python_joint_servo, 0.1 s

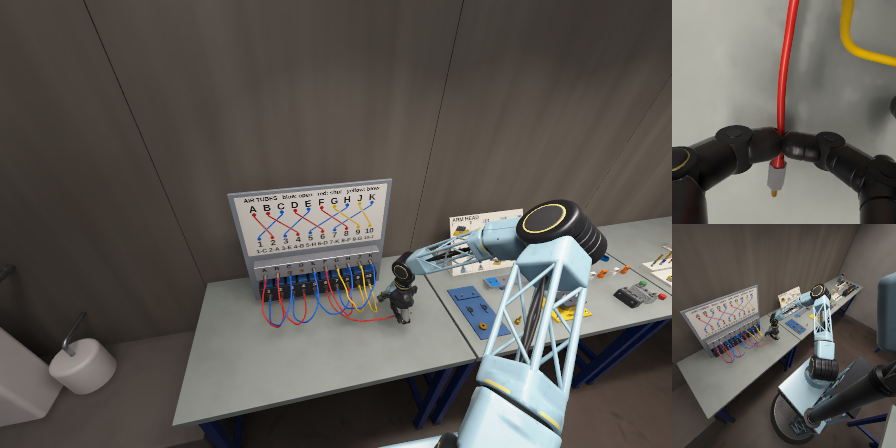R joints 49 64 45 108 -70 43 32, 656 -161 58, -1 0 -100, 99 12 -1, 0, tips 0 -13 159, 30 94 176, 0 8 159, -30 94 176. Torso joints 686. Base. Head -9 36. Camera 27 190 1004, 80 -12 -58, -15 -99 0
arm.servo_j([0.863, 1.120, 0.785, 1.881, -1.227, 0.749, 0.556])
arm.gripper.move(0.000)
arm.move_thumb(0.000, -0.013, 0.159)
arm.move_index(0.030, 0.094, 0.176)
arm.move_middle(0.000, 0.008, 0.159)
arm.move_ring(-0.030, 0.094, 0.176)
torso.move(0.686)
base.move(0.000, 0.000, 0.000)
head.move(-0.151, 0.621)

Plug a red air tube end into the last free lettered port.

arm.servo_j([0.917, 1.037, 0.851, 1.960, -1.201, 0.757, 0.496])
arm.move_thumb(0.000, 0.006, 0.146)
arm.move_index(0.030, 0.095, 0.175)
arm.move_middle(0.000, -0.017, 0.141)
head.move(-0.154, 0.622)
